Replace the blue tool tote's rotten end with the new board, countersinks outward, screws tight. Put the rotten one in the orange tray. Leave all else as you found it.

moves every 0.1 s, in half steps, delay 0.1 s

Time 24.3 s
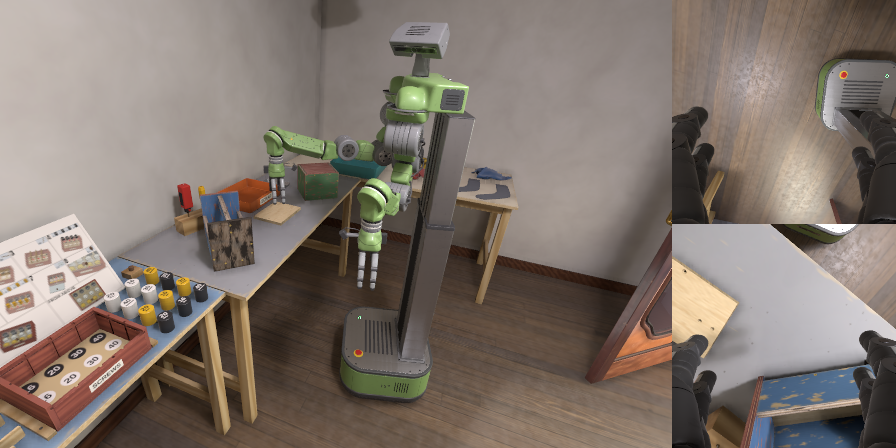C528 R440655602500600500531500405126t518426647i518574647m482574647r482426647e514603620 L531656467500600500507500600126t518574647i518426647m482426647r482574647e559621533

R496540601502462501500e507508541
R496540601500462500500e501514539
R496542601500462500500e499522540
R496540602501462503500
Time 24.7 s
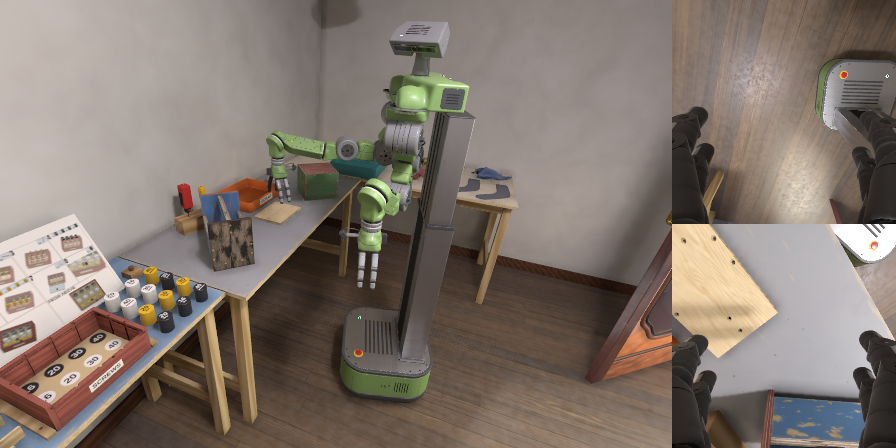C528 R439664623501600500556499417126t518426647i518574647m482574647r482426647e515606629 L531656467500600500507500600126t518574647i518426647m482426647r482574647e559621533

R495538600501462503500
R495540600502462501500
R495540600502462501500
R496540601500462500500
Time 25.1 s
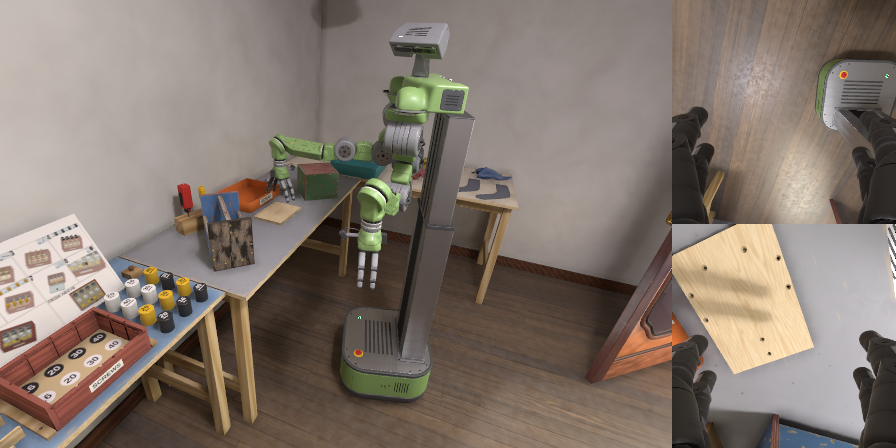C528 R437673644500600500577500436126t518426647i518574647m482574647r482426647e514609637 L531656467500600500507500600126t518574647i518426647m482426647r482574647e559621533

R498538597499464502500
R497530580501470503500
R499522557501478503500
R500510530502488501500
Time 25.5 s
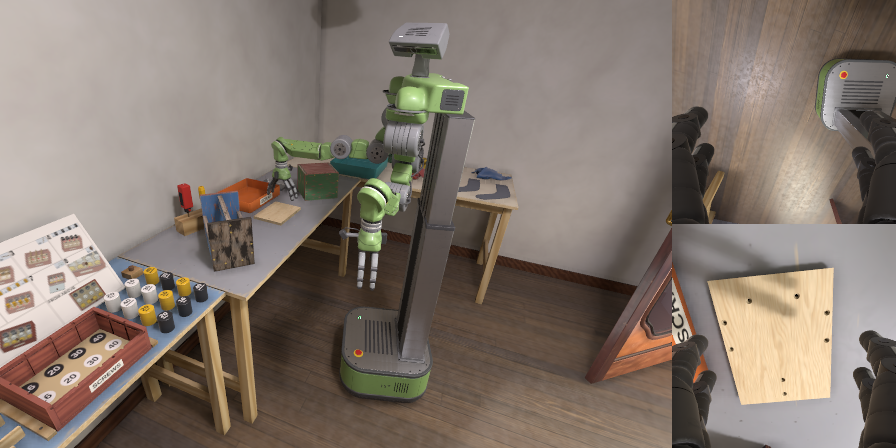C528 R436681664500600499591499458126t518426647i518574647m482574647r482426647e510609646 L531656467500600500507500600126t518574647i518426647m482426647r482574647e559621533

hold
R501498498
Re505520498
Re503518499
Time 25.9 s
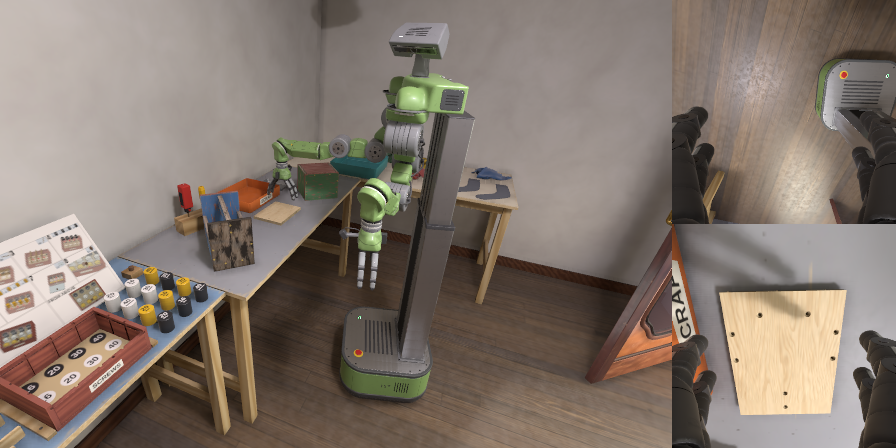C528 R436683668500600500593500463126t518426647i518574647m482574647r482426647e509609648 L531656467500600500507500600126t518574647i518426647m482426647r482574647e559621533

hold
hold
R502498501
Rt500498499i500502499m500502499r500498499
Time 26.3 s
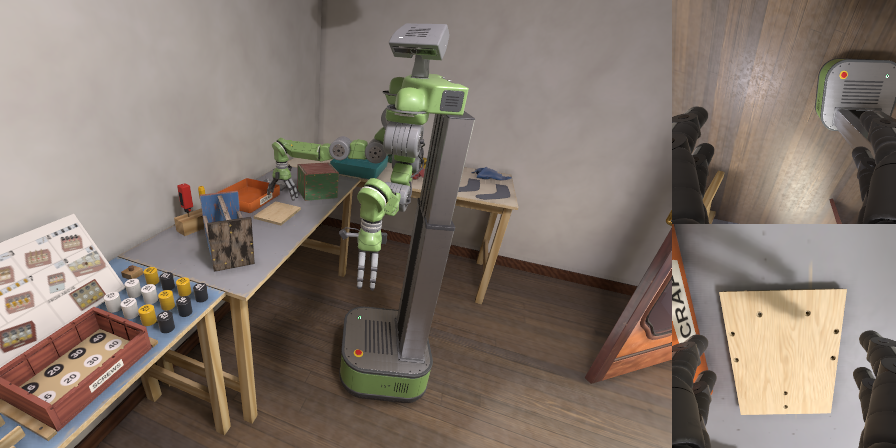C528 R436683667500600500593500463126t518426647i518574647m482574647r482426647e510611648 L531656467500600500507500600126t518574647i518426647m482426647r482574647e559621533

Rt500490495i500510495m500510495r500490495
Rt500481488i500520489m500520489r500480489
Rt500478483i500524484m500524484r500476484
Rt500483485i500519486m500519486r500481486
hold
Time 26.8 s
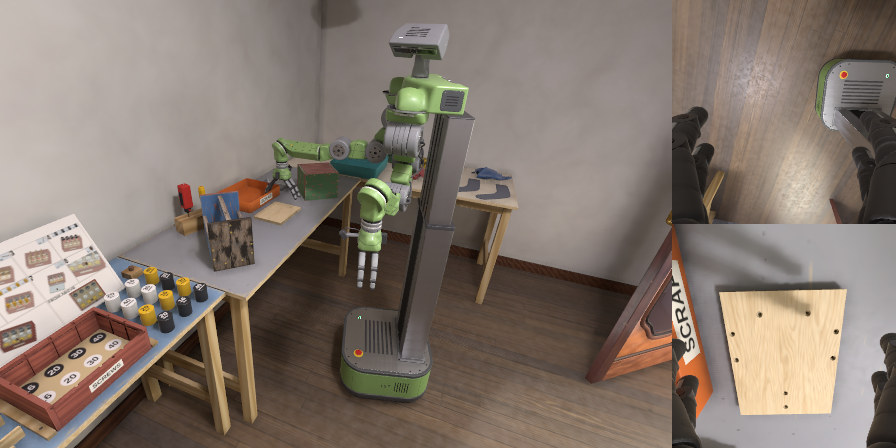C528 R436683667500600500593500463126t518408635i518591637m482591637r482409637e510611648 L531656467500600500507500600126t518574647i518426647m482426647r482574647e559621533

Rt500497497i500505496m500505496r500495496
hold
hold
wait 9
R499510491t500502502i500498501m500498501r500502501
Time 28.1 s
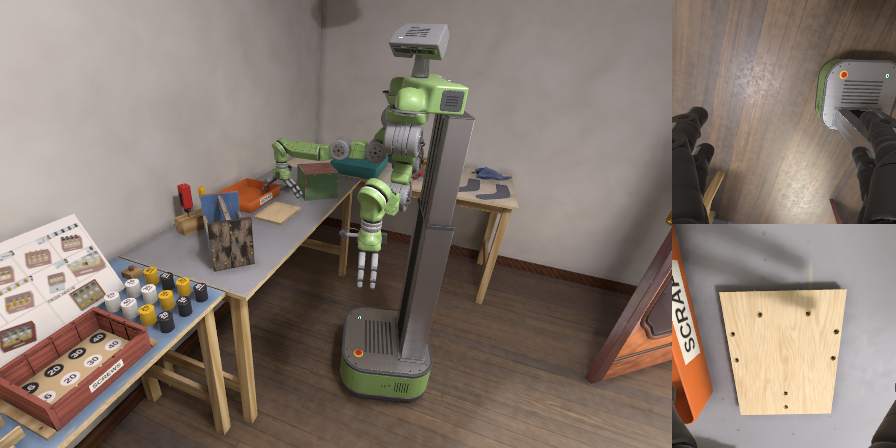C528 R436683667500600500593500463126t518400627i518602629m482602629r482398629e510611648 L531656467500600500507500600126t518574647i518426647m482426647r482574647e559621533

R495522479t500503503i500496503m500496503r500504503
R489536464t500514509i500480513m500480513r500520513
R486544457t500501500i500498501m500498501r500502501
R486554455t500510506i500482509m500482509r500518509
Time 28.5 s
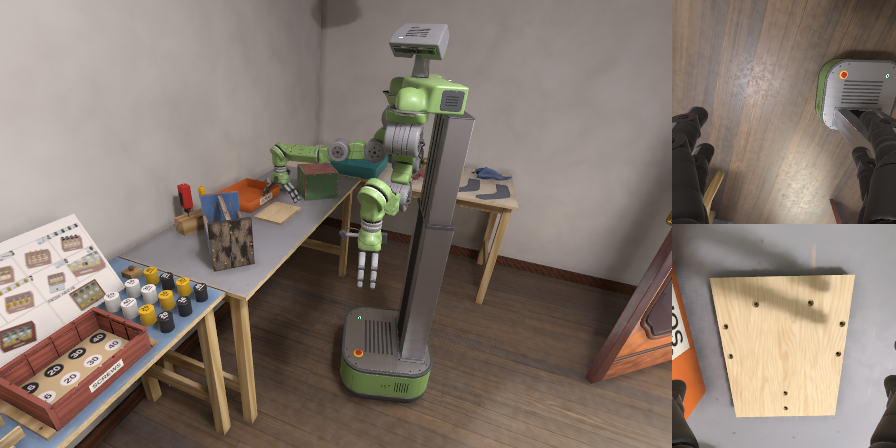C528 R434689662501600500593499463126t518408633i518591636m482591636r482409636e508613646 L531656467500600500507500600126t518574647i518426647m482426647r482574647e559621533

R489556464t500496498i500506495m500506495r500494495
R495554479
R498548493m500510494r500490494
R503536499
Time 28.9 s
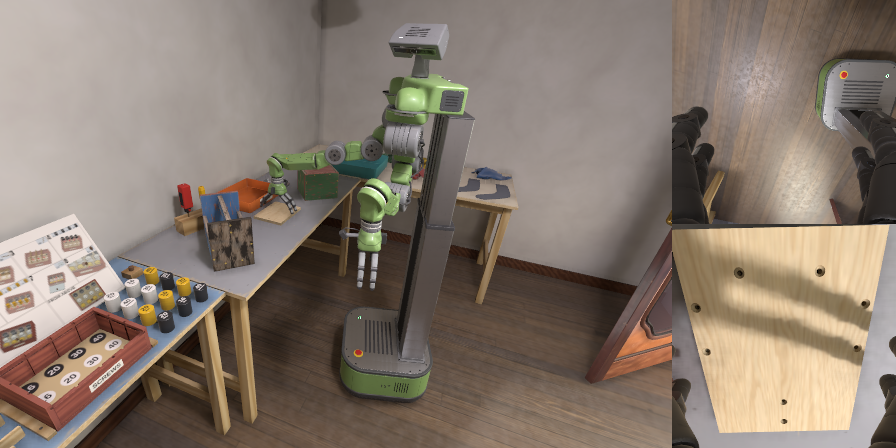C528 R431700656501600500593499463126t518405632i518594634m482594634r482406634e505616643 L531656467500600500507500600126t518574647i518426647m482426647r482574647e559621533

R502524501
R502510501
R502502501501500503500
hold
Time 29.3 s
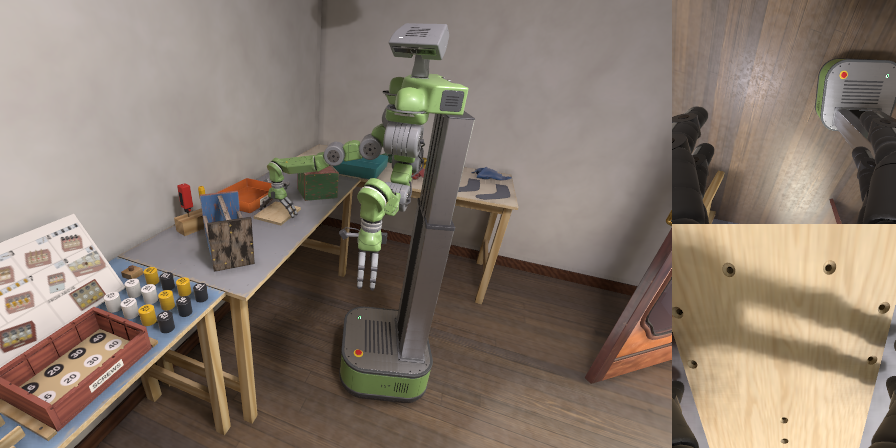C528 R431705656500600500593500463126t518404631i518595633m482596632r482404632e503617643 L531656467500600500507500600126t518574647i518426647m482426647r482574647e559621533

hold
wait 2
R504498501
hold
hold
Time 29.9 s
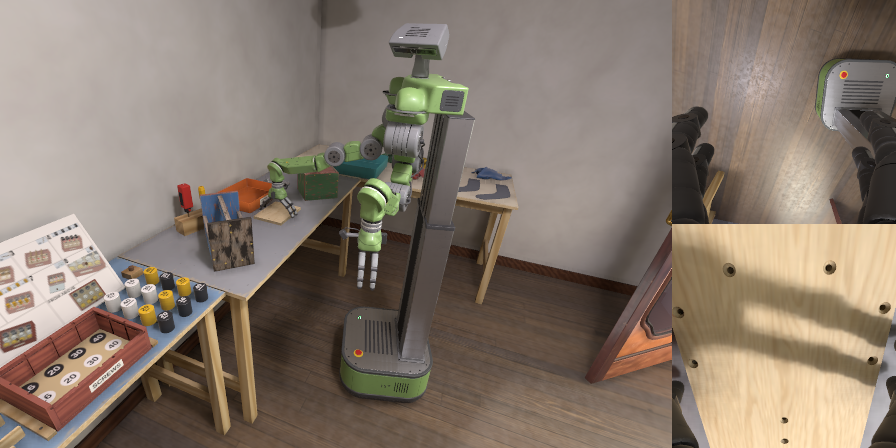C528 R431705656500600500593500463126t518404631i518595633m482596632r482404632e504618643 L531656467500600500507500600126t518574647i518426647m482426647r482574647e559621533

hold
R503498499
R503502499
R503506499
R502506501
R502508501
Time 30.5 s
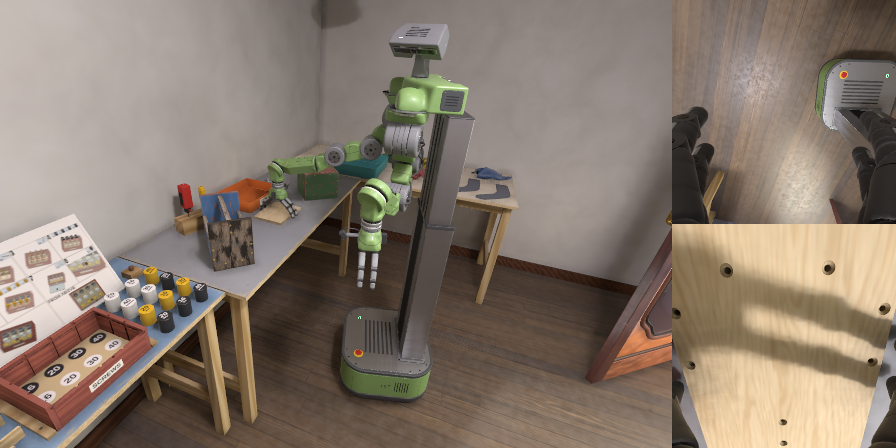C528 R432705656500600500593500463126t518404631i518595633m482596632r482404632e504618643 L531656467500600500507500600126t518574647i518426647m482426647r482574647e559621533

R502508501
R502508501
R504508501i500502499
R504510499e495494502
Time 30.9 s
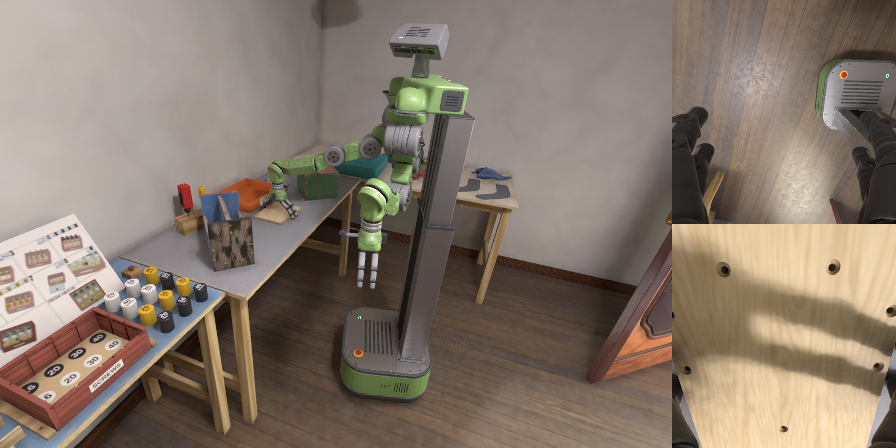C528 R431707656500600500593500463126t518404631i518595633m482597632r482404632e503618643 L531656467500600500507500600126t518574647i518426647m482426647r482574647e559621533

R503498499e500500500
Re504506499
hold
hold
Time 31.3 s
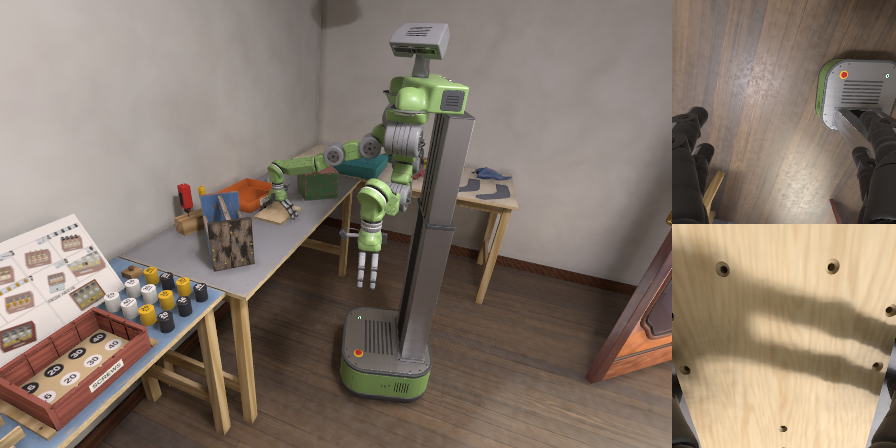C528 R432707656500600500593500463126t518404631i518597632m482597632r482403632e503617643 L531656467500600500507500600126t518574647i518426647m482426647r482574647e559621533

hold
Ri500499501
R504498501t500502502i500497502m500497502r500503502
R504492501t500508506i500492505m500491505r500509505
R504484501t500503502i500497502m500497502r500503502
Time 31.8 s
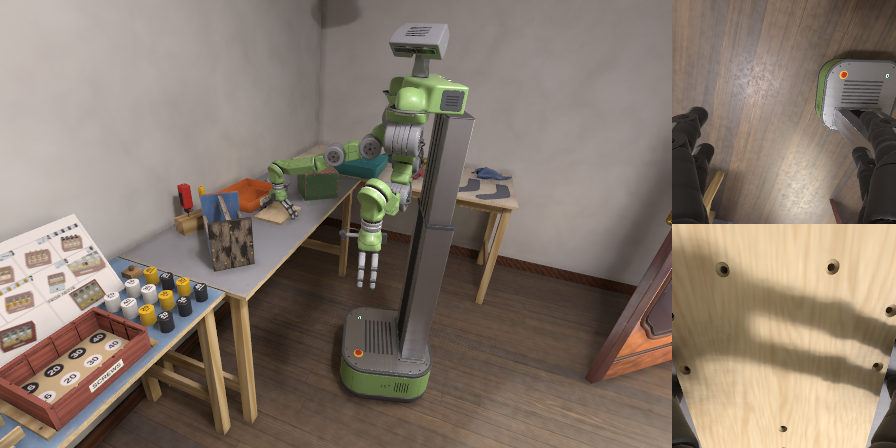C528 R432707656500600500593500463126t518406633i518596633m482596633r482404633e503618643 L531656467500600500507500600126t518574647i518426647m482426647r482574647e559621533

R503486499t500516508i500476512m500475512r500525512
Rt500532512i500450514m500450514r500551514
R503498499498502499500t500543511i500434509m500434508r500567509
Ri500436507m500436507r500565508
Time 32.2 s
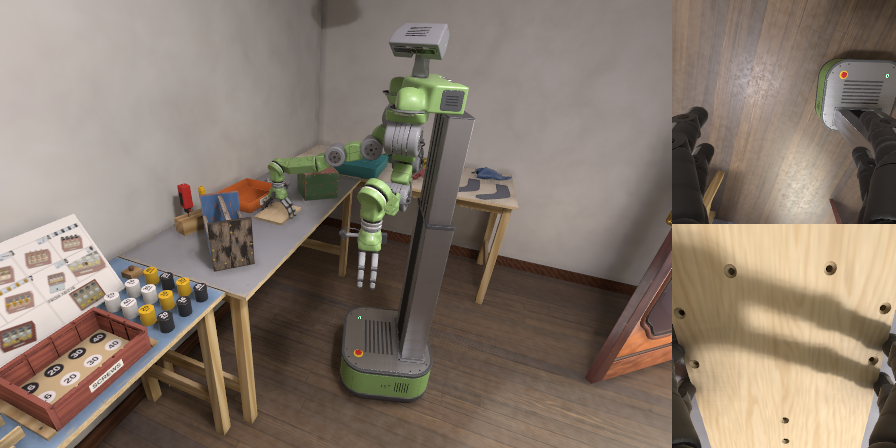C528 R432705656500600500593501463126t518414638i518585639m482585639r482414638e504618643 L531656467500600500507500600126t518574647i518426647m482426647r482574647e559621533

R502500501500500500500r500565508
Rt500540510i500438507
Rt500538510i500441508m500440508r500562509
Rt500535509i500445508m500444508r500557509
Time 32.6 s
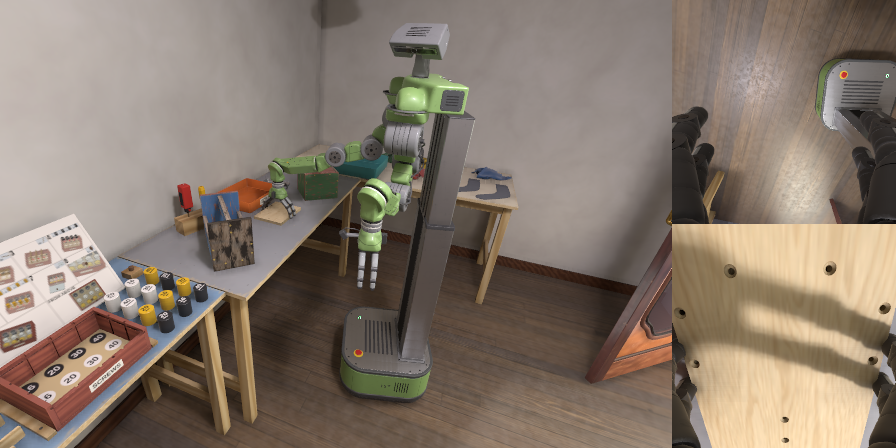C528 R432705656499600500593501462126t518415639i518584639m482584639r482414638e505618643 L531656467500600500507500600126t518574647i518426647m482426647r482574647e559621533

Rt500529509i500455510m500454510r500548511
Rt500522508i500466510m500465510r500537511
Rt500514506i500478508m500477508r500525509
Rt500507503i500490505m500488505r500514506
Rt500503501i500495502m500494503r500509504
Rt500504502i500494503
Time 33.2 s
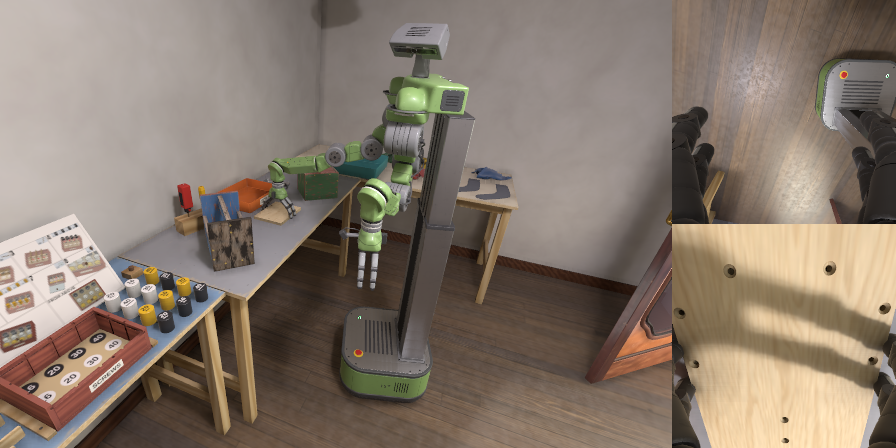C528 R432705656499600500593501462126t518413638i518586639m482585638r482413638e505618643 L531656467500600500507500600126t518574647i518426647m482426647r482574647e559621533

Rt500513506i500480508m500479508r500523509
Rt500527510i500458511m500457511r500545512
Rt500539510i500438508m500437508r500565508
Ri500439508r500564508
Ri500441508m500439507r500562508
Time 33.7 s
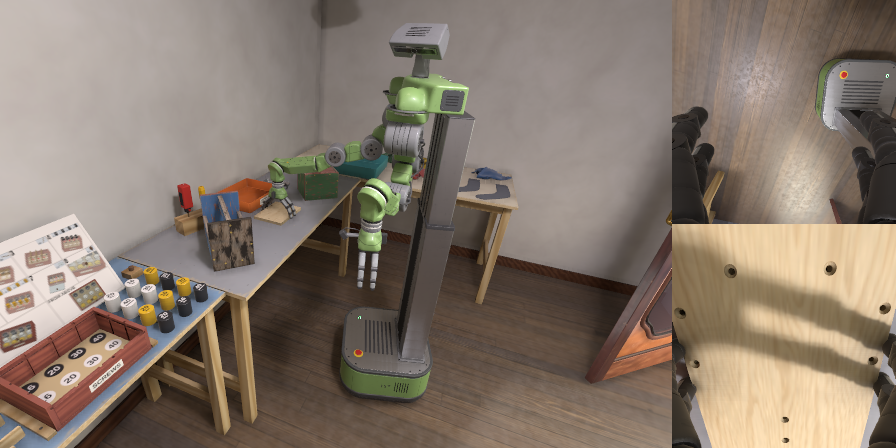C528 R432705656499600500593501462126t518415638i518584639m482584639r482414638e505618643 L531656467500600500507500600126t518574647i518426647m482426647r482574647e559621533

R503500499t500537509m500440508
R507502486499500497500t500535509i500444509m500443509r500559509
R511502470499498497500t500529509i500453510m500452510r500549511
R520502448t500522508i500464510m500463510r500539511
R526502433499498497500t500514506i500476509m500475509r500528510
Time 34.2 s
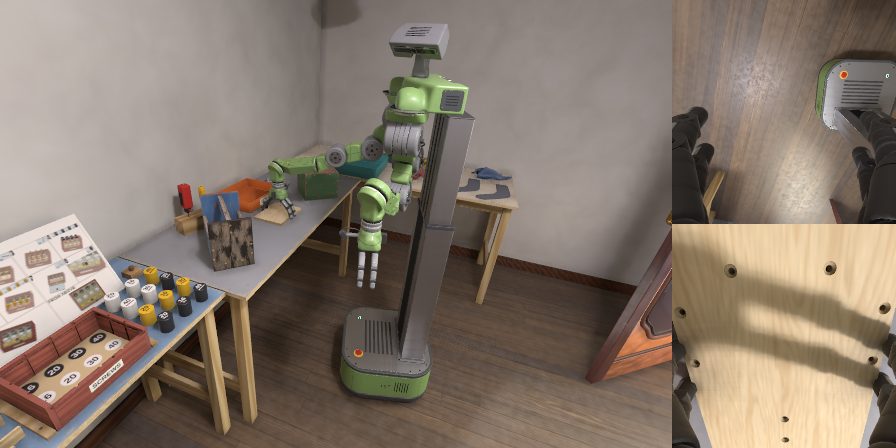C528 R432705653499600500593501462126t519414638i518584639m482584639r482414638e506619642 L531656467500600500507500600126t518574647i518426647m482426647r482574647e559621533

R529502423t500507503i500487506m500486506r500517507
R529502423499498497500t500504502i500493504m500492504r500512506
R527502425499498497500t500505502r500513506
R526502426499498497500t500512505i500481507m500481507r500524509
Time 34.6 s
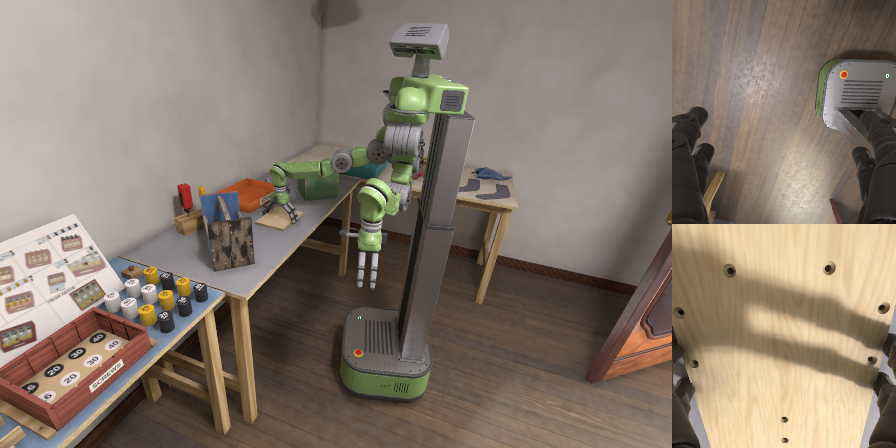C528 R437705639500600500593501463126t519413637i518585639m482585639r482413637e512623635 L531656467500600500507500600126t518574647i518426647m482426647r482574647e559621533

R526500426499498497500t500525509i500461510m500460510r500544512
R528500425t500538510i500441508m500440508r500564509
R528502425t500540510i500439507m500438507r500567508
R528502427499496497500r500568508
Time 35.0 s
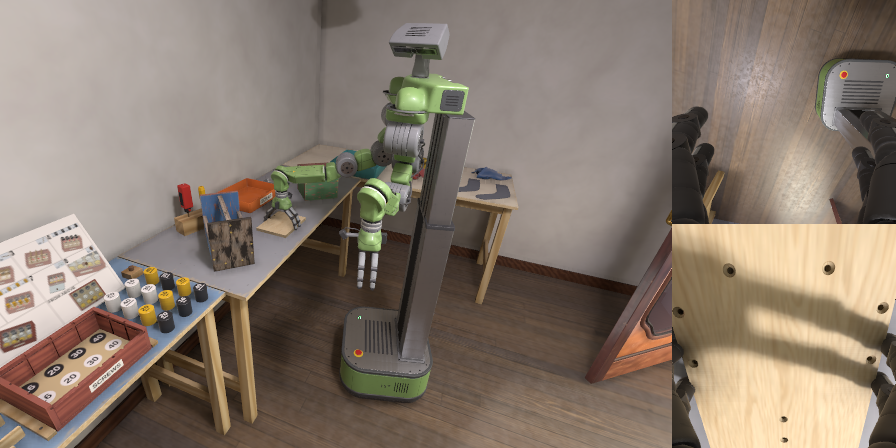C528 R442704624500600500593500464126t519414638i518583639m482583639r482413637e517626629 L531656467500600500507500600126t518574647i518426647m482426647r482574647e559621533

R526502426
R525502428t499538510i500442508m500441508r500565509
R523502440t499534510i500448509m500447509r500559510
R517502457t499526509i500460510m500459510r500548511
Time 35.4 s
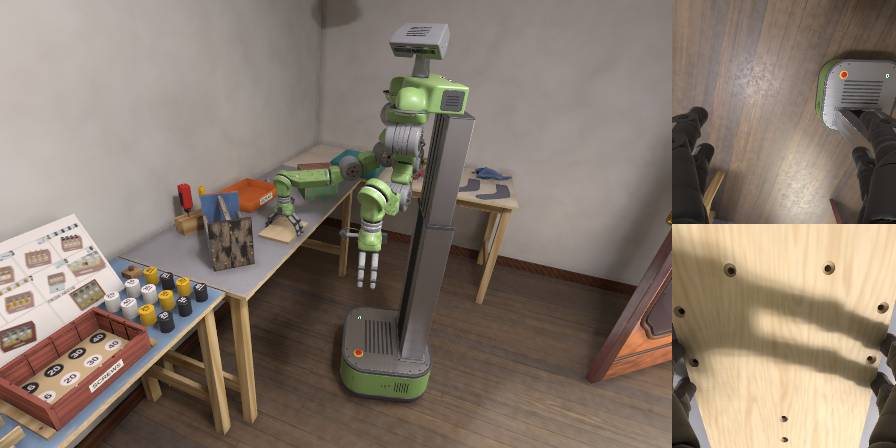C528 R447704609500600500594501465126t519414638i518583639m482583639r482414638e521628624 L531656467500600500507500600126t518574647i518426647m482426647r482574647e559621533

R512502477t500519507i500472509m500470509r500537511
Rt500512505i500484507m500482507r500525510
Rt500505502i500493503m500492504r500516507
Rt500503502i500497502m500495503r500512506
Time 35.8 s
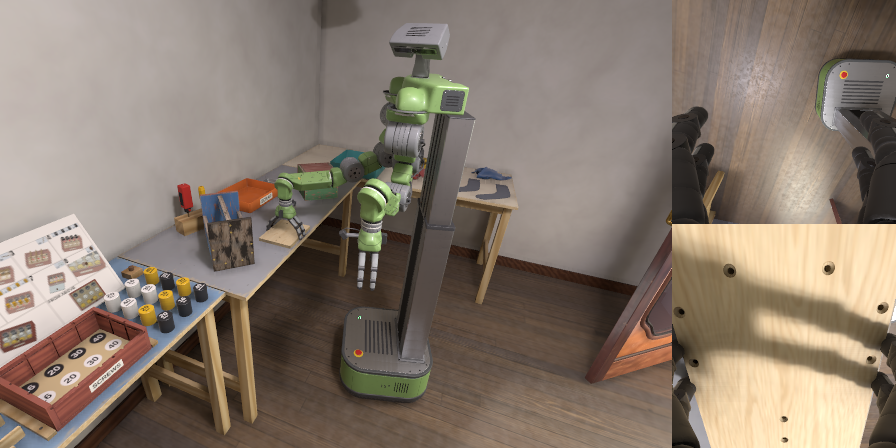C528 R449704603500600500594500465126t518413638i518584639m482584639r482413638e523628622 L531656467500600500507500600126t518574647i518426647m482426647r482574647e559621533

R504500501t500508504i500489505m500488506r500520509
R511500498t500519507i500471509m500470509r500537511
R521500495t500533510i500449510m500448510r500558511
R535500491498498499500t500534510i500448509m500446509r500560510
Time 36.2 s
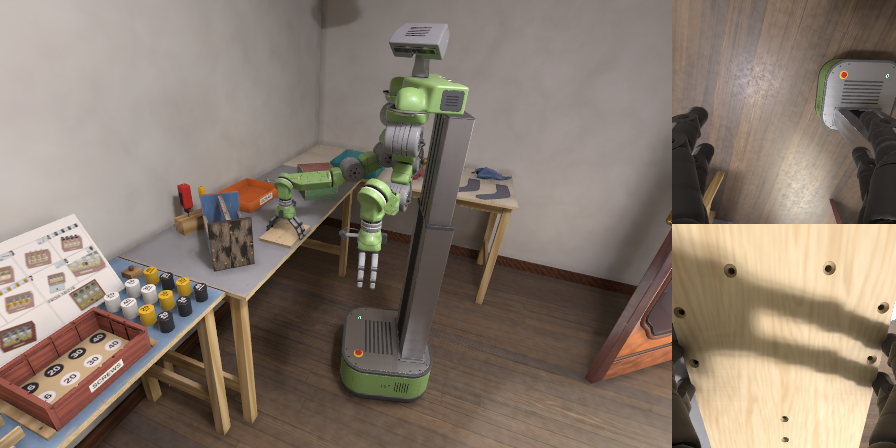C528 R449704603500600500594500465126t519413638i518585639m482585639r482413638e523628622 L531656467500600500507500600126t518574647i518426647m482426647r482574647e559621533

R544500488t500537510i500443508m500442508r500566508
R548502485e536504500 Le500502500
R548502483t500535510i500446509m500445508r500562509
R543502486t500530509i500453509m500451509r500556510
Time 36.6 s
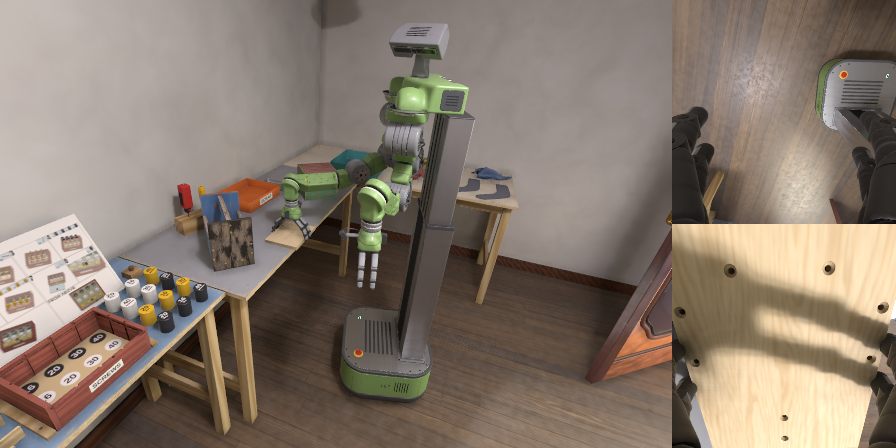C528 R457704600499600500594500466126t519414638i518584639m482584639r482414638e531630622 L531656467500600500507500600126t518574647i518426647m482426647r482574647e559621533

R538502488t500523508i500464510m500462510r500545511
R529502491t500516506i500475508m500474508r500534511
R519502494t499508504i500487506m500486506r500523509
R511502498t499504502i500494503m500492503r500516507
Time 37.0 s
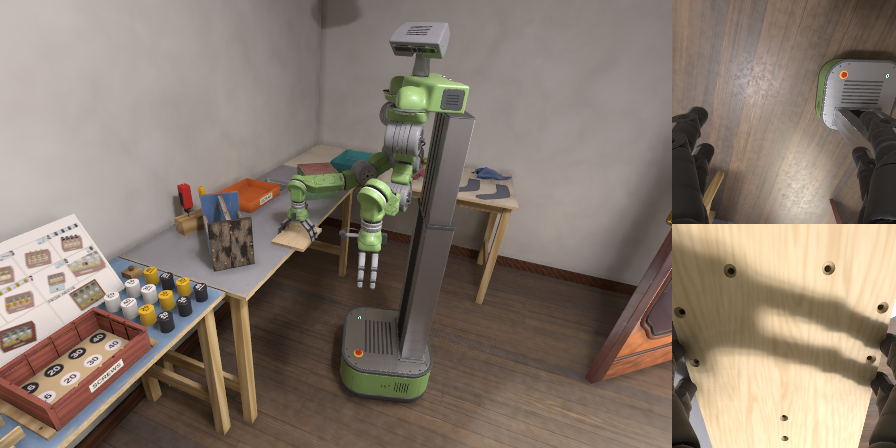C528 R464704598500600500594500466126t519413638i518584639m482584639r482414638e537631622 L531656467500600500507500600126t518574647i518426647m482426647r482574647e559622533

Rt500504502i500495503m500494503r500515507
R504500501t500508504i500487506m500486506r500522509
Rt500518507i500471509m500470509r500537511
Rt500531510i500450510m500449510r500558510
Rt500517507i500473509m500472509r500532510
Rt500501501i500499501m500499501r500502502
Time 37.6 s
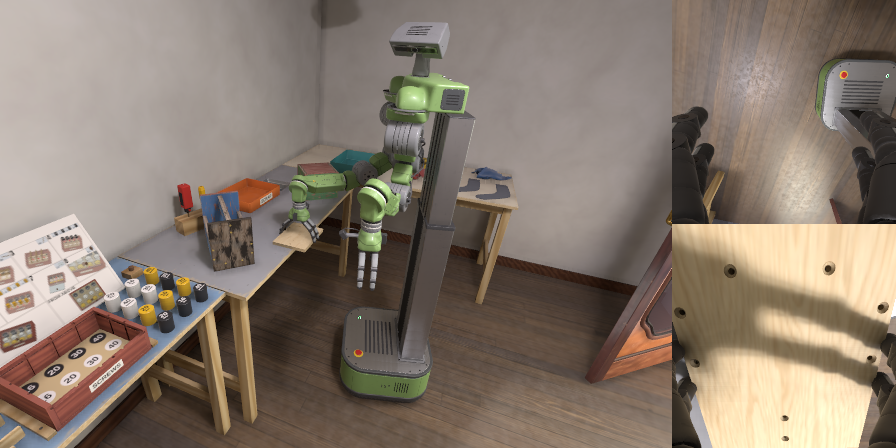C528 R465704597500600499594500466126t518414638i518584639m482584639r482414638e538632623 L531656467500600500507500600126t518574647i518426647m482426647r482574647e559622533

R502498501t500498499i500502499m500502499r500498499
Rt500498498i500503498m500503498
R501496503t500498498i500503498m500503498r500498499
Rt500498498i500503498m500504498r500498499
R502486501t500493495i500508496m500508496r500492496
